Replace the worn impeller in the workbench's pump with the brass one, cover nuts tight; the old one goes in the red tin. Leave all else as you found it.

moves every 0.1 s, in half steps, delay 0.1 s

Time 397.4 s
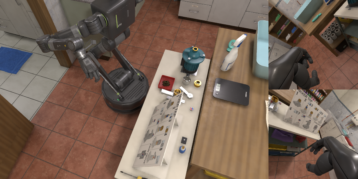C556 R430734432501599484564487424035t515522625i524572626m506572625r490540566l479539560e349716491 L574746645508600504414504551012t517472606i517434608m507457574r491460566l479461560e488739677

L513486496502498498500
L517480497505496497500e509480509
L523472496507496495500e516472513
L528466492507496495500e522464516
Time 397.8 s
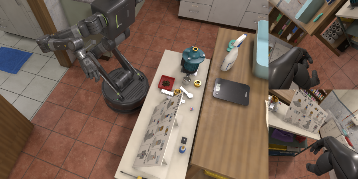C556 R430734432501599484564487424035t515522625i524572626m506572625r490540566l479539560e349716491 L576744645509599506413505550012t517472606i517434608m507457574r491460566l479461560e490737678

L532462487507496493500e526458516
L535460481509496493500e532450517
L538460478511496494500e538446516
L538462476513498494500e543442513
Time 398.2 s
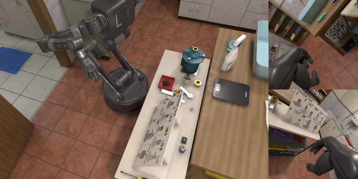C556 R430734432501599484564487424035t515522625i524572626m506572625r490540566l479539560e349716491 L582737643513599512412505548012t517472606i517434608m507457574r491460566l479461560e495729681

L539468474515498494500e539440512
L537474471519498495500e543440509
L535484469521498495500e546440503
L536490467523498498500e551440500
